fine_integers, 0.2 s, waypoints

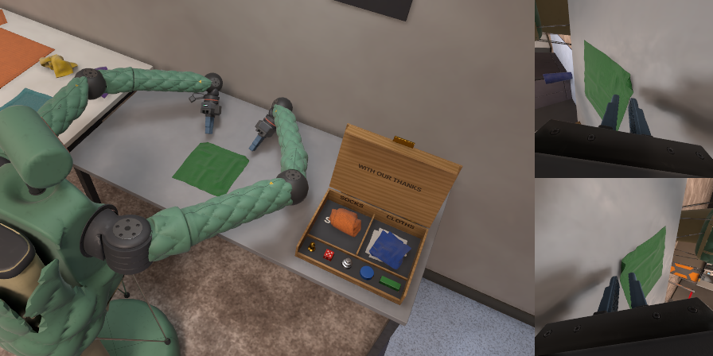R 833 -264 847, -66 31 -69, -72 -1 69, 18. L 834 -50 849, -68 -25 -69, 71 1 -71, 18. Base. Camera -353 -814 2258, 58 23 -78, 42 -91 4
83325,-26400,84720,17446,-19711,-10453,1775,83403,-4986,84896,-17214,-19300,9753,1799,0,0,0

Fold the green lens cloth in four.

83573,-26408,85612,17450,-19709,-10439,1775,83594,-5000,85723,-17240,-19296,9744,1799,-1,2,0
